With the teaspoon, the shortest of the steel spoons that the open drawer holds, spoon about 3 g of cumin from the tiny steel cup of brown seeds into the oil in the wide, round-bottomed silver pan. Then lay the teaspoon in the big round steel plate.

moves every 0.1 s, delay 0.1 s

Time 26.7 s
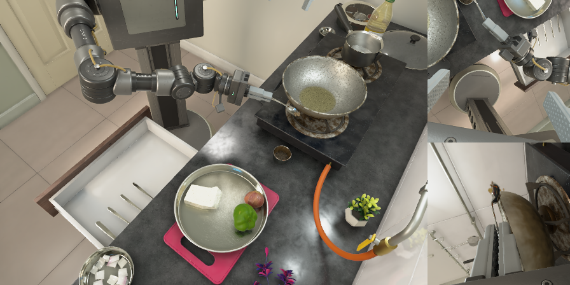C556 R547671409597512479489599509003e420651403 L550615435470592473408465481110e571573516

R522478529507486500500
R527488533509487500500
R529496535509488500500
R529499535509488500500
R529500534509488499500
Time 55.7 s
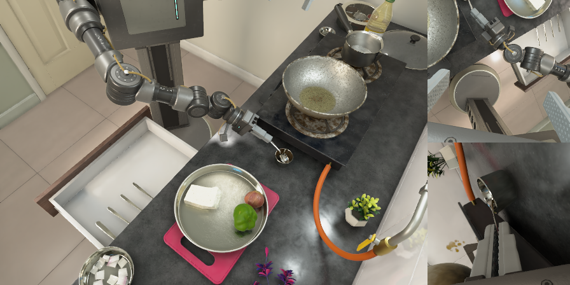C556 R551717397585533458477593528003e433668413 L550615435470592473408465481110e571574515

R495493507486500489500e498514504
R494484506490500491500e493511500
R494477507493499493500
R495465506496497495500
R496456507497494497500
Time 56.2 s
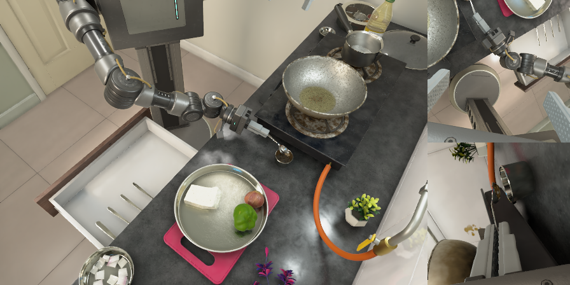C556 R548708400588515456489599512003e430670412 L550615435470592473408465481110e571573515

R497450507499491499500e486464482
R498446508499489500500e487459483
R499445508500489500500e485459485
R499446509500489500500e488461488
R501448510501489500500e490461491
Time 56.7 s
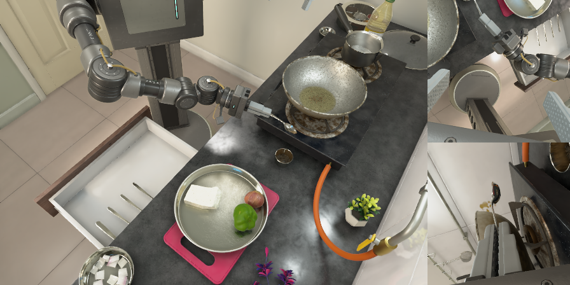C556 R548684404594514470488599509003e424652405 L550615435470592473408465481110e571574515

R503449513502488500500e491463495
R509458520504487500500e500470500
R515466526505487500500
R522480532507488500500
R526491535508488500500
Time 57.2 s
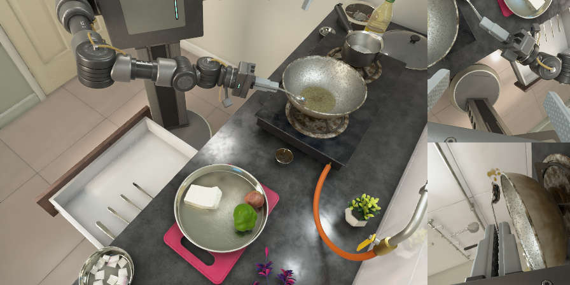C556 R553665413598515490486598513003e424639405 L550615435470592473408465481110e571573515

R528497537509488499500
R527499536509489499500e524507514
R526500535509490500500
R525500533508491500500
R519501525506493500500
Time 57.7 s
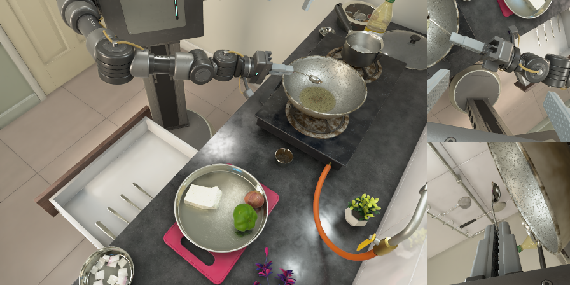C556 R566664430598514510483596524003e436643412 L550615435470592473408465481110e571573515

R513501517504495500500
R506500507
hold
R499499500
hold
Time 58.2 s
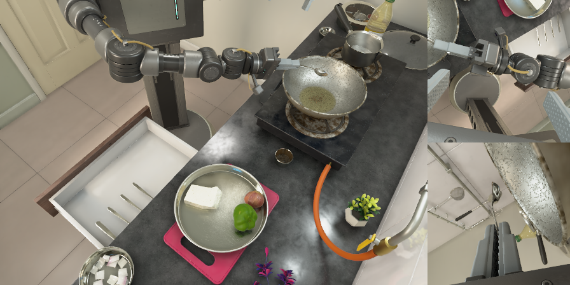C556 R569665434598514515482595527003e440644415 L550615435470592473408465481110e571573515

hold
hold
R500501499504500500500
R499502498508500499500
R499503498513501499500
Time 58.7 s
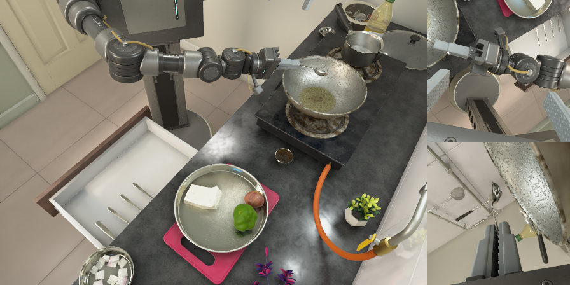C556 R569665434598513516482593531003e440646414 L550615436470592473408465481110e571573515

R500504498517502499500
R501506498520502499500
R502508499521502499500
R502510500520502499500e502524504
R503510501520502499500e501522505
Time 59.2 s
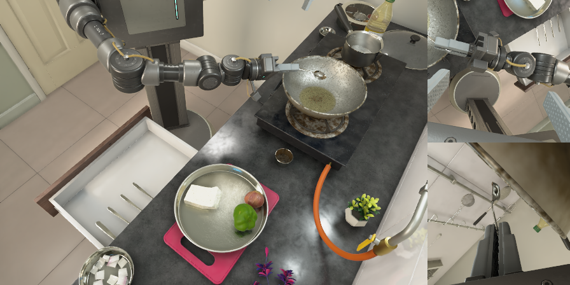C556 R570668434599507516485580559003e439657415 L550615435470592473408465481110e571573515

R503511501520502499500
R503511501521501499500
R503509500521502499500
R502506500520502499500
R501502499520502499500
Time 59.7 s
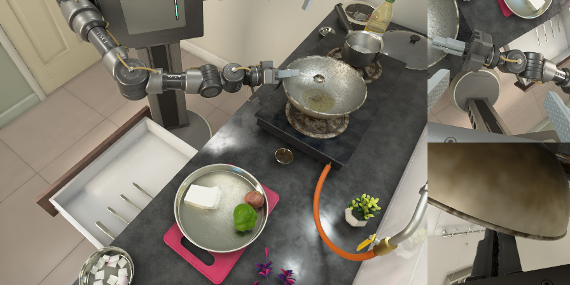C556 R571673434599500514488556582003e440668418 L550615435470592473408465481110e571574515

R500500498520502499500
R500498497521502499500
R500497497521502499500
R500496496520501499500
R499496496519501499500e499510504
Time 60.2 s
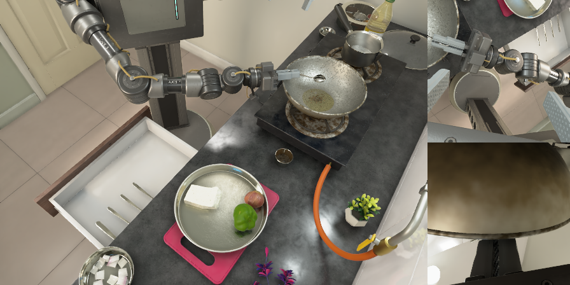C556 R572672432599494510492525596003e440676421 L550615435470592473408465481110e571574515

R499496497516501499500
R499497498512502499500
R500498499507501500500
hold
hold
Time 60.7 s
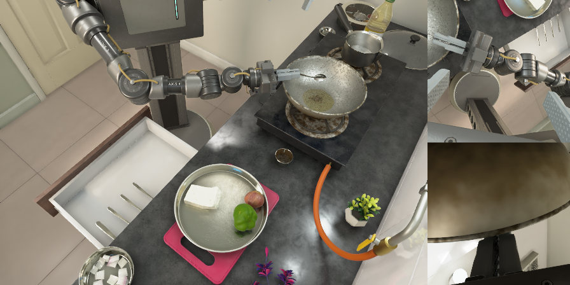C556 R572671431599492507493508599003e439679423 L550615435470592473408465481110e571573515

hold
R497498498497499500500
R495495495494499501500
R491490489489497503500
R487486485485496504500
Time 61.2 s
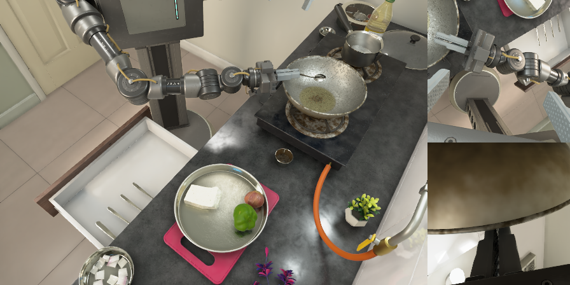C556 R570670430599494509492515599003e438676420 L550615435470592473408465481110e571574515

R484483481482495505500
R483483481481495505500
R483483481481495506500
R483485480480495506500
R483486480480494506500
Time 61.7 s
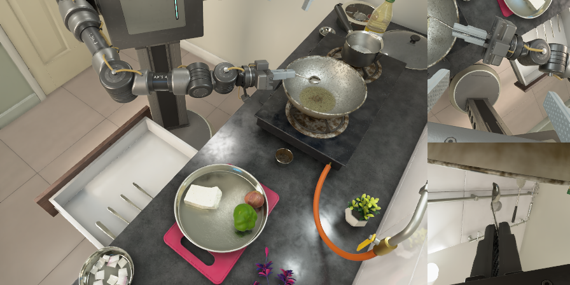C556 R562662421598508517481543588003e431659410 L550615435470592473408465481110e571574515

R482488480480494505500
R482490481480495505500
R482491482480495505500e486462491
R481492482480495506500
R481494482480495506500
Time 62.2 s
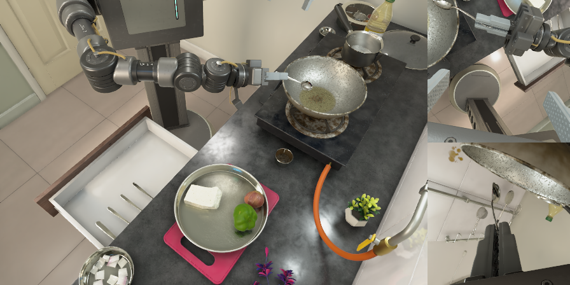C556 R554657412595523521469567568003e424641405 L550615435470592473408465481110e571573515

R480496482480495506500
R480497482481494505500
R479499480480494506500
R479501478480495505500
R478503476480495506500
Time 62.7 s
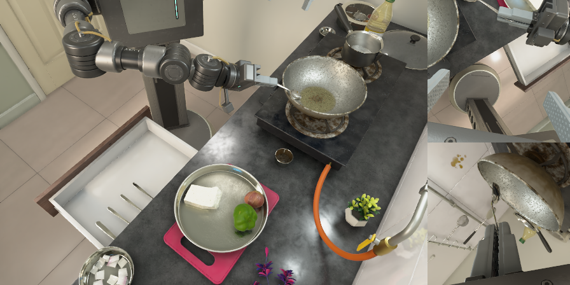C556 R544656403590538519457581540003e418628404 L550615435470592473408465481110e571573515

R476506473480495506500
R474510468480495506500
R472515464480495505500
R471520458481495505500
R470524456482495505500
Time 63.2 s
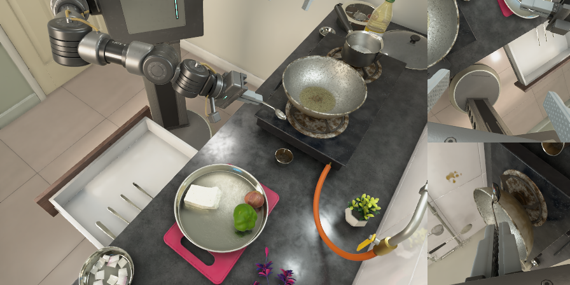C556 R532662387585551512448585508003e412621403 L550615436470592473408465481110e571573515

R469526453482495505500
R470526453482496505500
R470526453482496505500e494502498
R470525454482496505500e495503498
R469526454482495505500e496505498
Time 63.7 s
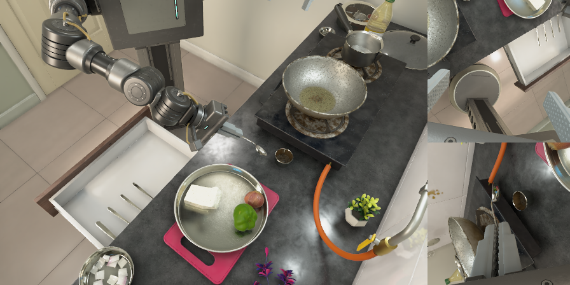C556 R517674365580560501441578480003e408622402 L550615435470592473408465481110e571574515

R470525454482495505500
R469527453482496505500
R469526453482496505500
R470526454482496505500
R470526454482495505500e500525496
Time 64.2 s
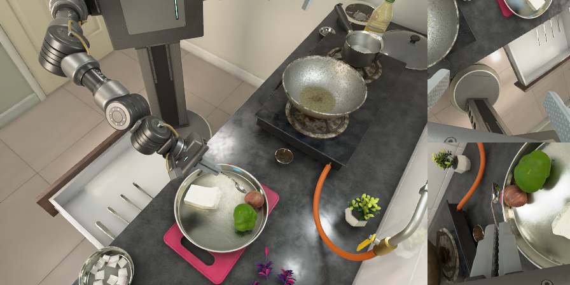C556 R502687343575566489438563454003e407628400 L550615435470592473408465481110e571574515

R472525456483496504500e502528496
R473523458484496504500e502531496
R479518468487497503500
R485512478491498502500
R493505490
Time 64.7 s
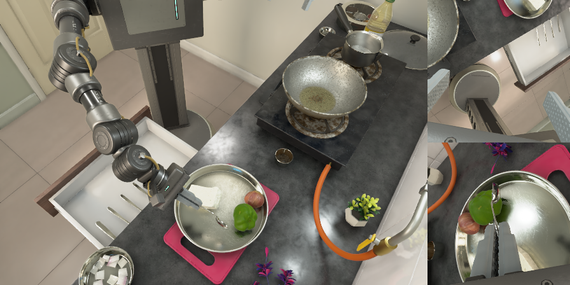C556 R491697326572566478438547437003e409640399 L550615435470592473408465481110e571574515

hold
hold
hold
hold
R500505500500500500506
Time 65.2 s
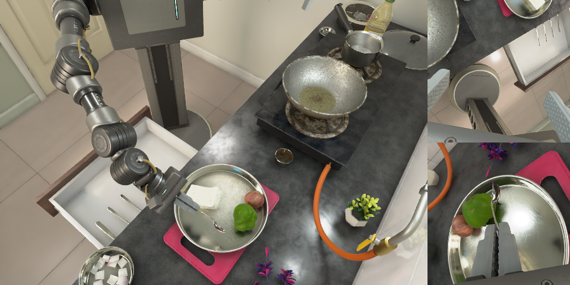C556 R490697325572566477438546436003e409641399 L550615435470592473408465481110e571574515

R500511500
R500522500
R500530500
R500537500
R500536500
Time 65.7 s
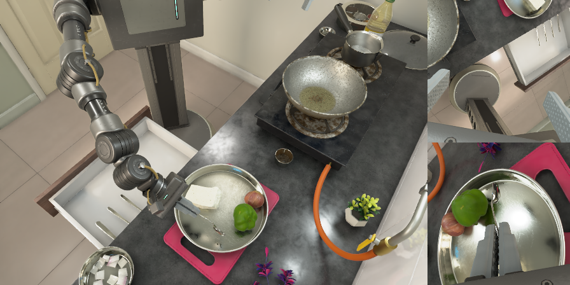C556 R490707325572566478438546436003e411649400 L550615435470592473408465481110e571574515

R501529501
R500522502
R502516504
R502514507
R502512508
